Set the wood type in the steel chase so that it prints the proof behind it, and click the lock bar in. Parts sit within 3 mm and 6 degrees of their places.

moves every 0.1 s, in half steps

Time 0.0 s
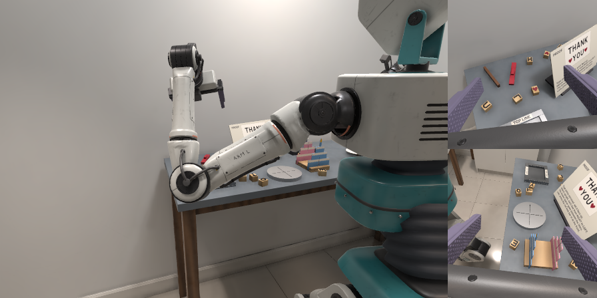C516 R615532475421557478472499596128e715542454 L483526464509555583599485500128e483556376

hold
R500496500 L500496500
R500484500e500484500 L500484500e500484500
R500468500e500468500 L500470500e501468498
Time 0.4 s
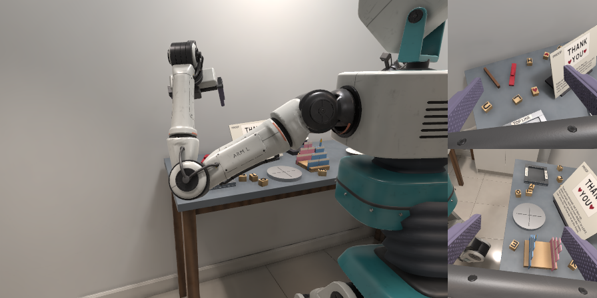C516 R615529475421557478472499596128e714540455 L483523464509555583599485500128e483555376

R500456500e500458500 L500456500e500458500
R500450500e499452502 L500448500e496450502
R500448500e498452503 L500448500e496448502
R500456500e500456500 L500456500e500456500
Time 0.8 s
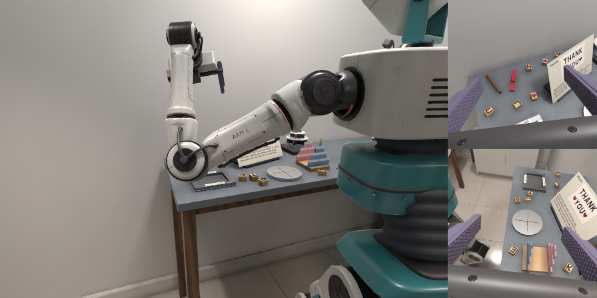C516 R615518475421557478472498596128e714530455 L483512464509555583599485500128e482544376

R500456500e500456500 L500456500e500458500
R500458500e500458500 L500458500e500458500
R500460500e501460498 L500460500e500460500
R500462500e501460498 L500462500e501462498
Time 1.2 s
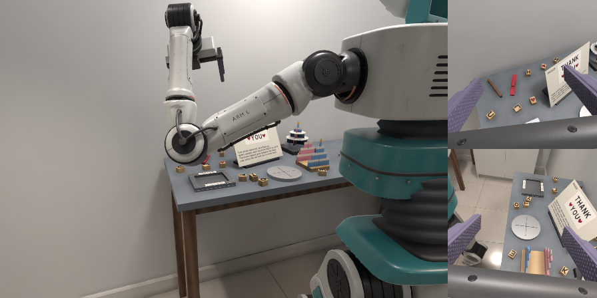C516 R615509475421557478472498596128e714521455 L483503464509555583599485500128e482535376

R500464500e501462498 L500464500e503464499
R500474500e503468495 L500474500e507472497
L500488500
hold
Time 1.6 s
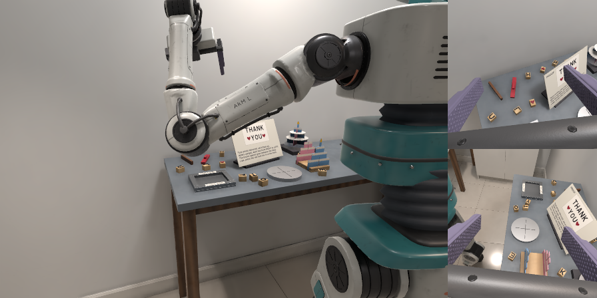C516 R615505475421557478472499596128e715514454 L483499464509555583599485500128e483529376

hold
R500496500
hold
R500500500501500498460 L503502499500500500460
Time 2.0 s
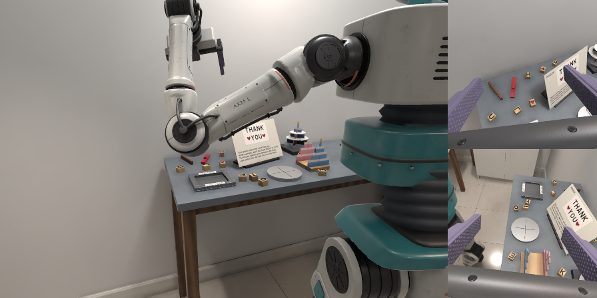C516 R616505475421557478472498596128e715514454 L483499464509555583599485500128e483529376

R500504512506506490460 L512516500497506505460
R499510525512516477460 L524536498492512509460
R499516541517526464500 L540560496486520515460
R501518557524534456460 L551578496481526519460
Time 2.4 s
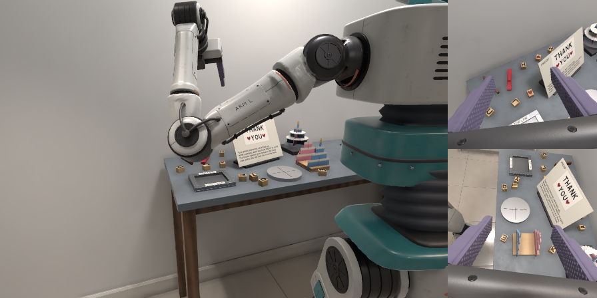C516 R615508482433574496486493599088e713507458 L490509463513562577599493489088e485531375

R501520568527542455466 L559588496480532521460
R500520574526548457500 L562592493479538523460
R498516581524554468500 L562592493479542520474
R497516587521558477500 L562592493480546518500
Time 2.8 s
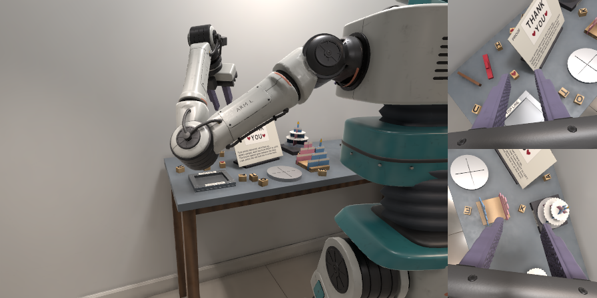C516 R615512498462587531519475595060e704494464 L504529462522576561592505461039e487534371

R495518590511560493500 L563592491481548516500
R488518593501562510500 L562590490482548515500
R485520591489558526500 L562588493484548511500
R480522588477552538500 L562590493485550510500e485478505
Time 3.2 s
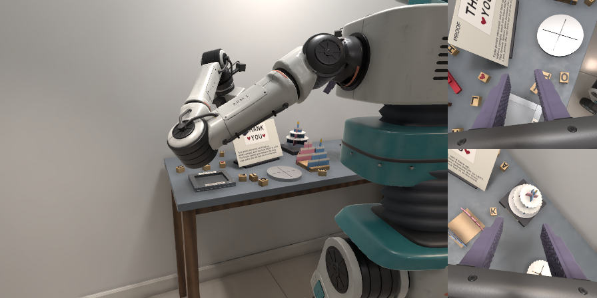C516 R612516518471586542560482578060e696492467 L518549461532586540570507429039e486532371

R477528584468548546500 L559592491487548506500e484476507
R477534577460542551500 L552592491489546503500
R480542560462534547500 L541584494493540500500
R485546540469526540500 L528570496494532499500
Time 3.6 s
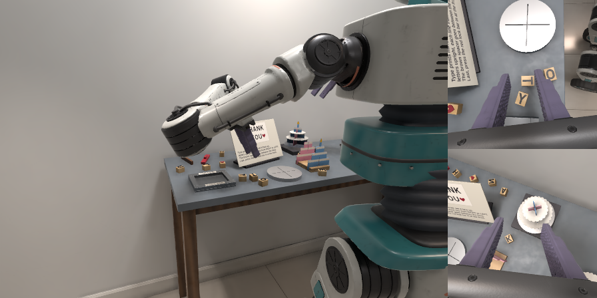C516 R608524533453583530579525556060e690500469 L528569459540589521543502410039e482527374

R490542520476518528500 L514554497497522498500
R495532509484512519500 L505536499498514499500
R496518502492506509500 L503518499
L500504500
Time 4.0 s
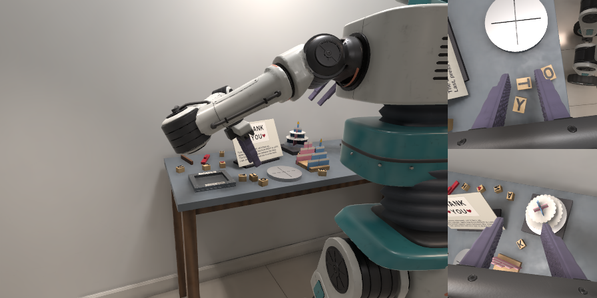C516 R607529535446580525579540546060e690506468 L530576459543589516534500406039e482527376

L500500500500500500500
L500500500
L500502500
L500514500
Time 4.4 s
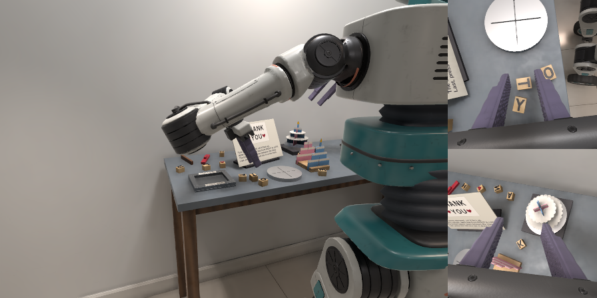C516 R607529535446580525579540546060e690506468 L530576459542589516534500406039e482527376

L502530501500498500500
L501538503
L499540502
L500536500
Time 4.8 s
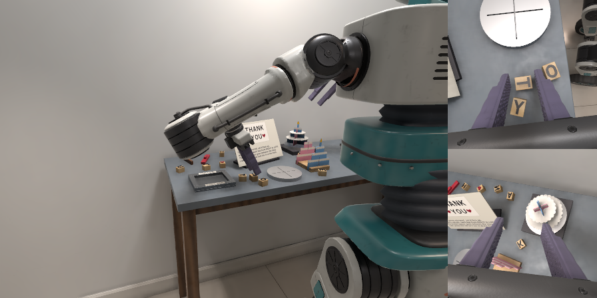C516 R607529535446580525579540546060e690506468 L530585459542589516535500406039e483529375

L500530500
L500518500
L499508502
L500504500
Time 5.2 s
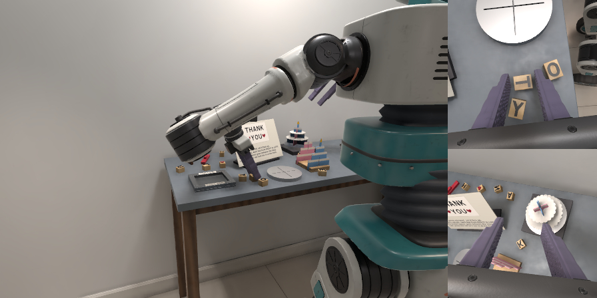C516 R607529535446580525579540546060e690506468 L530588459542589516535500406039e484530375

hold
hold
L500500500500500500484
hold
hold
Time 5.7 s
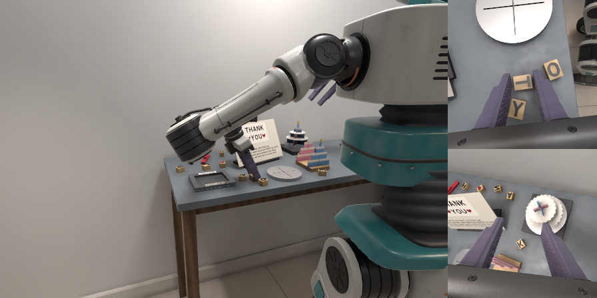C516 R607529535446580525579540546060e690506468 L530589459542589516535500406028e484531375

hold
L500500500500500500492
hold
hold
L500500500500500500504
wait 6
L500490500
L500478500
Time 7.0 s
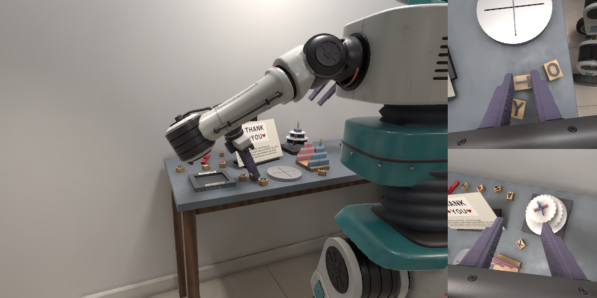C516 R607529535446580525579540546060e690506468 L530587459542589516535500406027e484530375

L498468499
L498462499499496502500
L497466501492478509500
L492472502485456517500
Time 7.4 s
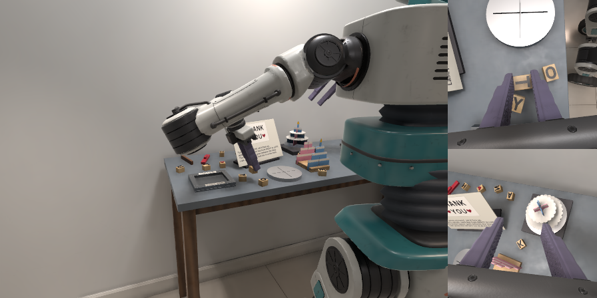C516 R607529535446580525579540546060e690506468 L529580459536592517546499411027e482527376

L484474504483438520500e488480523
L476474504483426520500e490484529
L470478508488418516500
L464486509490416513500
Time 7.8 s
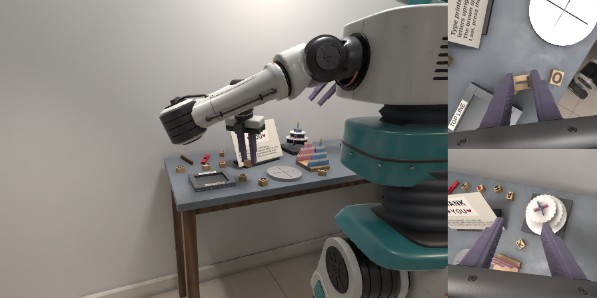C516 R607530535446580525579540546060e690506468 L524574460512597520587500450027e480523381

L463492511495414509500
L462496510499414506500
L464500509499414502500
L464500509500412500500e505510522
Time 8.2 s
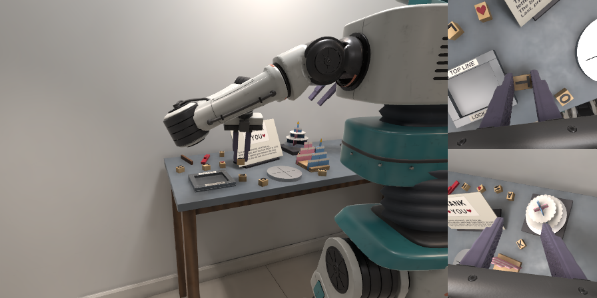C516 R607529535446580525579539546060e690506468 L515574462495598520599502514027e481526386

R500500500 L464500509502412501500e498496522
L465500507503414502500e496488523
L464500506504414500500e493478526
L464500506503412502500e489470531
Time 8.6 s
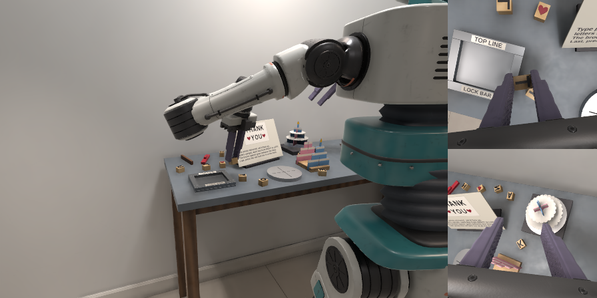C516 R607529535446580525579539546060e690506468 L507574464482597515569502572027e480523391

L465500504502414504500e496482537
L465500504504414509500e501490540
L464504502503416514500e505494545
L464506502503420518500e508494549
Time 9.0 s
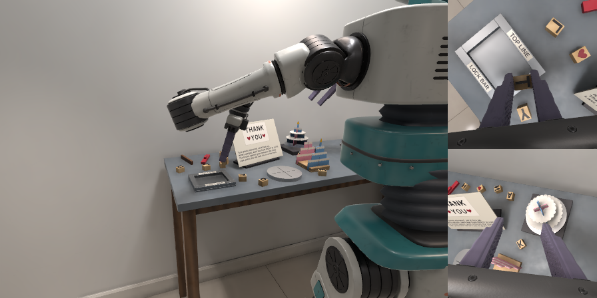C516 R607529535446580525579539546060e690506468 L499574464469595501512503599027e480520400

L471512501502430520500e511496551
L481516500502442520500e513498548
L489514498501458517500e511498537
L495510497502474513500e510498527
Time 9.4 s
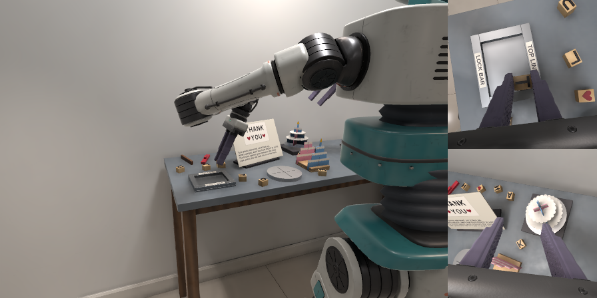C516 R607529535446580525579539546060e690506468 L496577464458590487472501596027e482519410

L498504499500488507500e504500512
L500502500
hold
L500500500500500500500
L500500500
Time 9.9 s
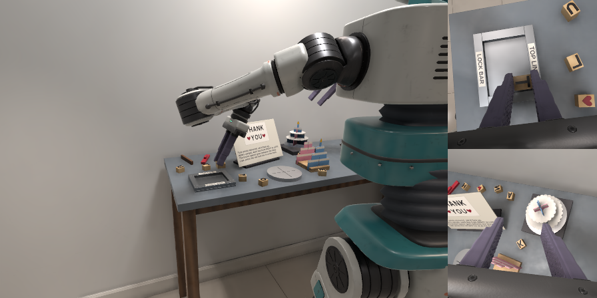C516 R607529535446580525579540546060e690506468 L496578464457589486469500595027e483519412

L501506498
L500518496e497492498
L499528497e496490500
L498532499
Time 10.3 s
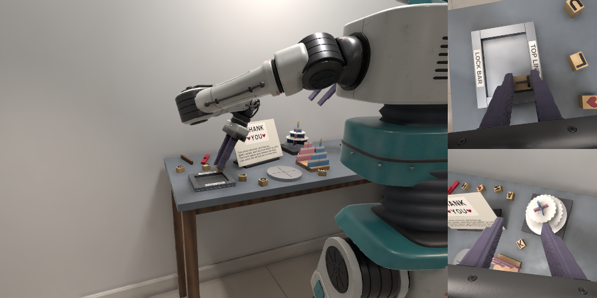C516 R607529535446580525579540546060e690506468 L495582464457589486469500595027e482518412

L500530500
L503522499
L503514502
L504508505
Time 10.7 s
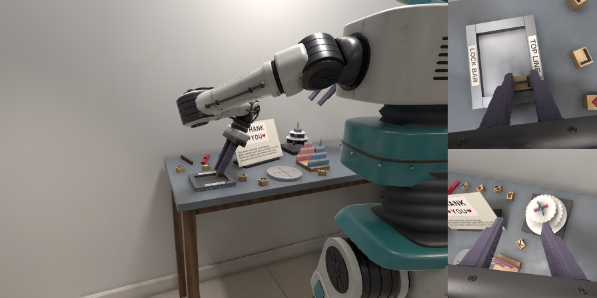C516 R607529535446580525579540546060e690506468 L496587464457589486469500595027e483520412

L504504505
L502502504
L501500503500498500510
L500500500500498500507
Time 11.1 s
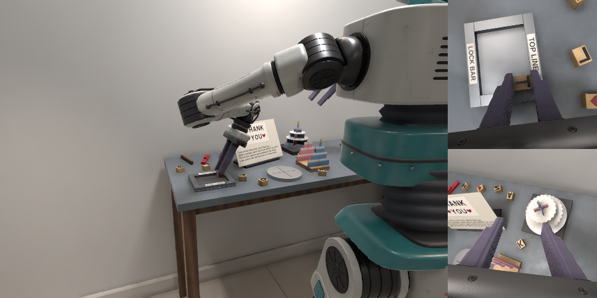C516 R607529535446580525579540546060e690506468 L496587465457589485468500595027e483521412

L500500500
hold
hold
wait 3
L500494500
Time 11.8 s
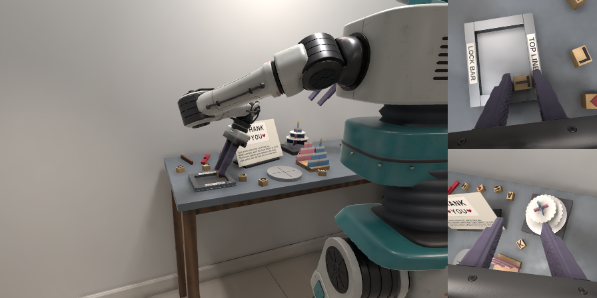C516 R607529535446580525579540546060e690506468 L496587465457589485468500595034e483521412

L500486500
L500474500
L500464500503502499540
L501452505513510494540
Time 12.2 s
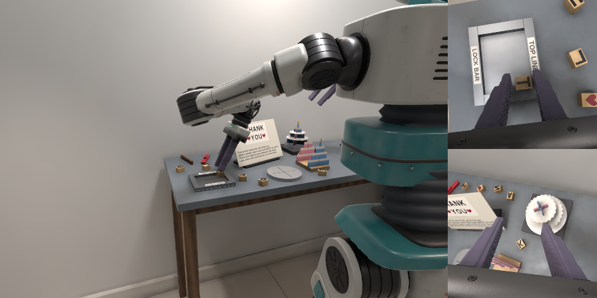C516 R607529535446580525579540546060e690506468 L496582465457589486469499595034e483519412

L502442508523520488540
L503432511534528486540
L503422514542534485540
L505424515539532489540
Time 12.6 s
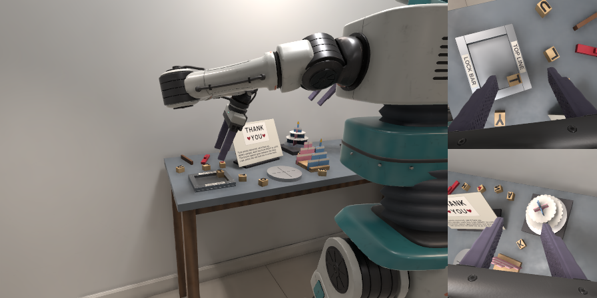C516 R607529535445580525579540546060e690506468 L497567467466592517487478597087e475503396

L507436511531526491529
L505456508523518493500
L501472505514510497500
L501486503505504499500
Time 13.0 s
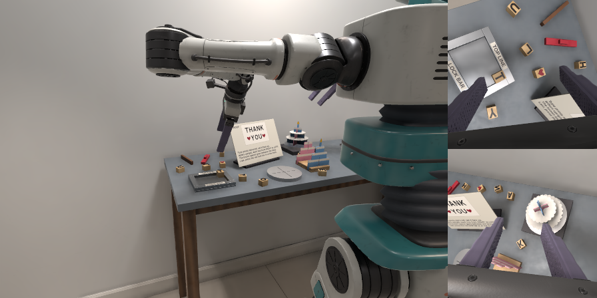C516 R607529535445580525579540546060e690506468 L498556469474589538500460592116e474487381

L501496503503502499500
hold
hold
hold
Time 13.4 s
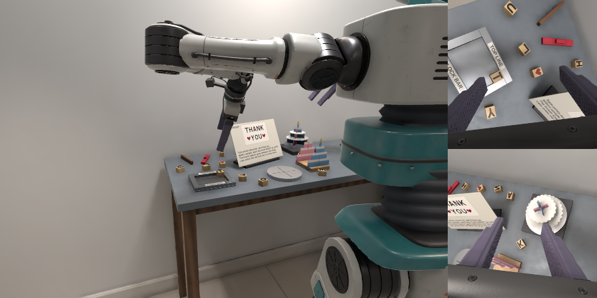C516 R607529535446580525579540546060e690506468 L498555469475588540501459591116e474486380

B500500504
B500500512
B500500520
R498500499 L498500499 B500500528
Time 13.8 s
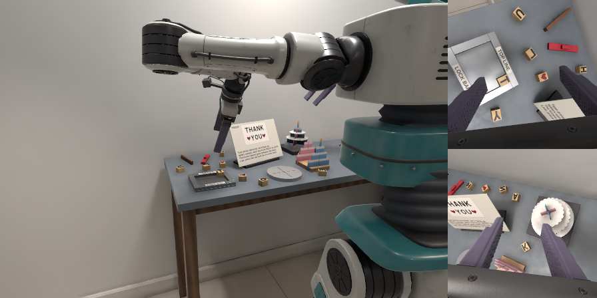C516 R600529535444580522577540550060e687506470 L494555464473588538497459591116e474486376

R498500499 B500500536
L499500497 B500500543
R497500500 B500500549
R497500500 B500500556
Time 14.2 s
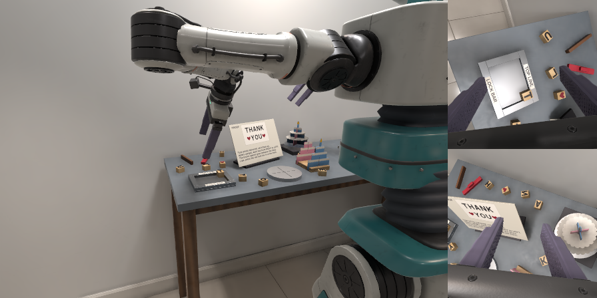C516 R578529532442580514569540560060e674506479 L483555447468588534484459590116e475486358

L498500499 B500500562
R499500499 B500500567
B500500571
B500500575
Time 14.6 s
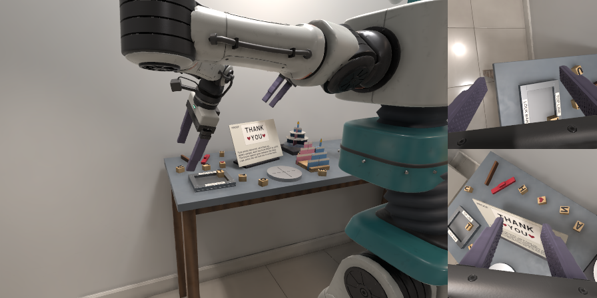C516 R546529521440580502555540573060e652506490 L471555418461588527465459584116e482486330

B500500577
B500500579
B500500581
B500500582
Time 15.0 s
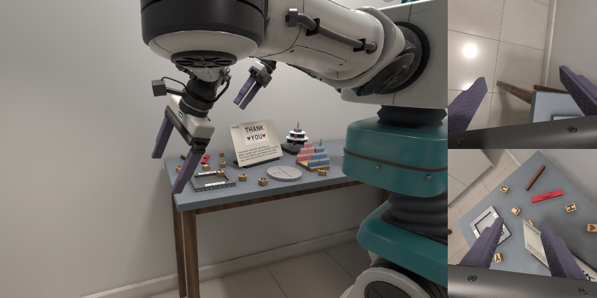C516 R513530500442580487536540585060e624506496 L465555382456588517446459573116e498486300

B500500581
B500500579
B500500577
B500500574
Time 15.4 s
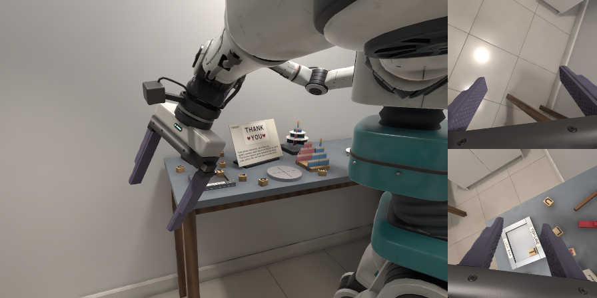C516 R486530473447580473514540591060e594506495 L469555346453588505430459558116e520486274

B500500570
B500500566
B500500561
B500500555
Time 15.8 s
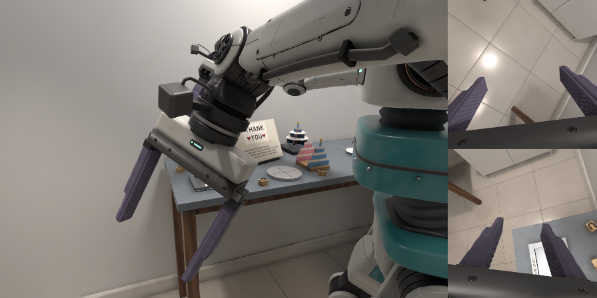C516 R470529446453580463496539592060e570506489 L478555319453588496420459543116e543486258

B500500549
B500500542
R500500502 B500500534
L500500502 B500500526
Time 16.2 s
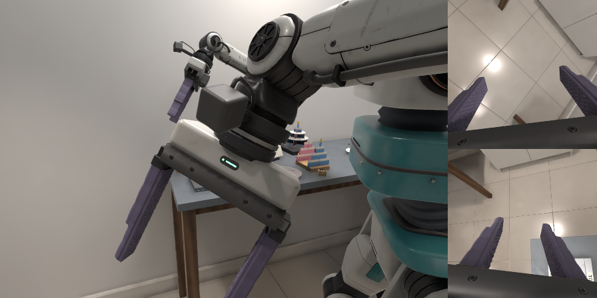C516 R463529428457580458485539591060e556506483 L486555303454588490415459533116e560486250

R502500502 B500500519
R502500502 B500500511
R502500502 L498500502 B502500504
B511500500
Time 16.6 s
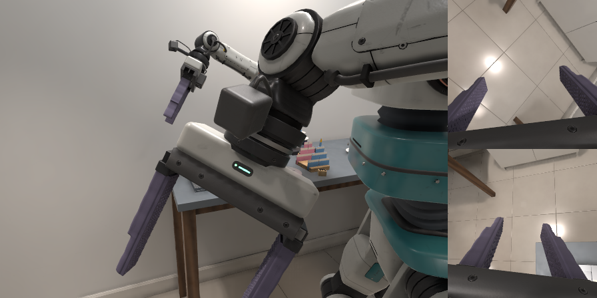C516 R461529424458580457482539590060e552506481 L487555300454588489414459531116e564486248

B525500499
B539500499
B550500500
B556500500
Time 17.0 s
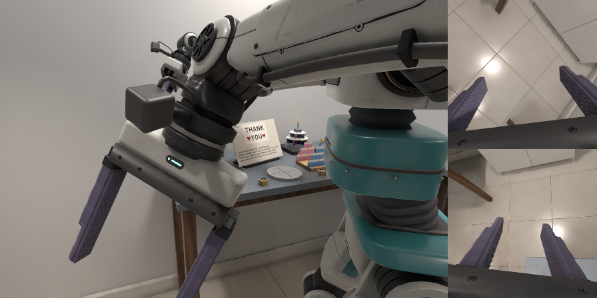C516 R443529430458580457482539590060e538506485 L469555305454588489414459531116e549486252

L500502500 B558500500
B557500500
B551500500
B541500500
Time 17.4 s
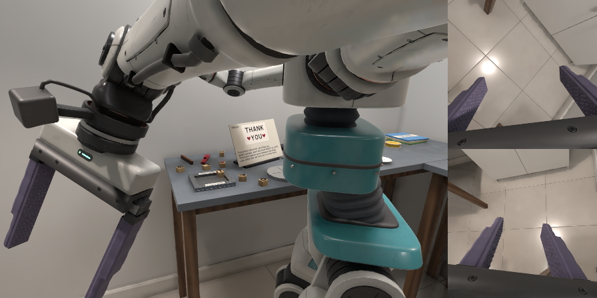C516 R420530437459580457483540590060e514506492 L446556312455588489414460531116e525486259

B528500500
B514500500
B503500495
B499500483
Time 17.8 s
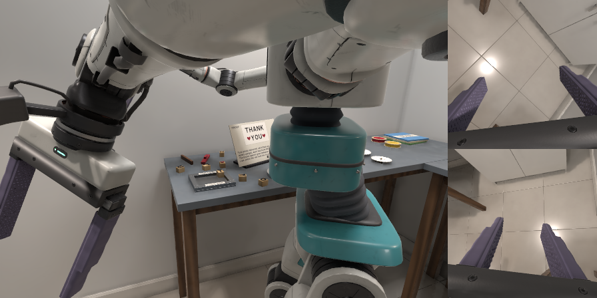C516 R415529439458580457483540590060e506506494 L440555314454588490414459532116e516486262

B499500468
R499502506 L497500504 B500500454
B500500443
L500498502 B501500435
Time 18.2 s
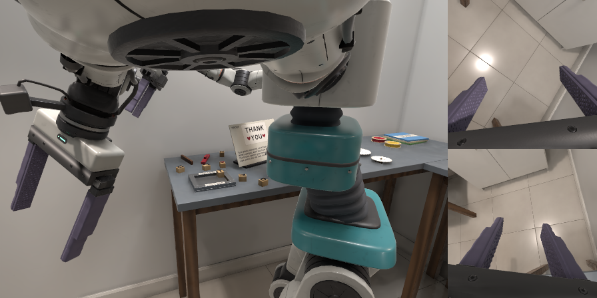C516 R425530462452580464497539592060e521506501 L430555334453588497420459544116e500487269

R502498500500502500500 B501500431
R500500502 L500500502 B500500432
B500500438
B500500446
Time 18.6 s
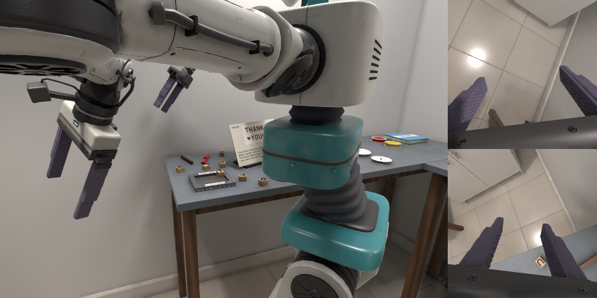C516 R442529489446580475516540590060e545506508 L422555363453588506430459559116e476487285

B500500458
R498500498 L500500498 B500500473
R497500496 B500500488
R497500495500498500500 L499502496
